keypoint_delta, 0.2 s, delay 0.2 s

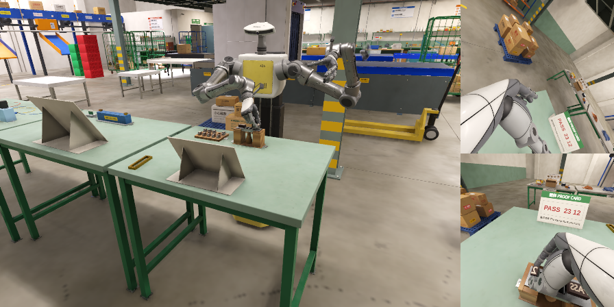R 135 422 1384, 46 88 -13, -47 12 -87, 11, tips 15 32 134, 17 70 135, 7 48 69, -11 46 61. L 428 154 1401, -88 21 -42, -47 -42 77, 104, tips 9 10 133, 25 -112 135, 6 -113 135, -11 -113 131. Base. Camera 540, -1 39 92, 100 2 0

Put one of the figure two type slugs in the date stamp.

R496509505502495475513491494t500507498i501493498m500500500 L500500500 B500500500
